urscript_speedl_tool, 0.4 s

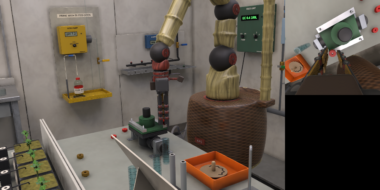R 67 378 1173, 1 100 0, -4 0 100, 34. Camera 513, -1 23 97, 100 5 0

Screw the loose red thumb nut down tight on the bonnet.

speedl(in_tool([0.001, 0.000, -0.001, -0.01, 0.01, -2.24]), a=5)
rq_move(189)
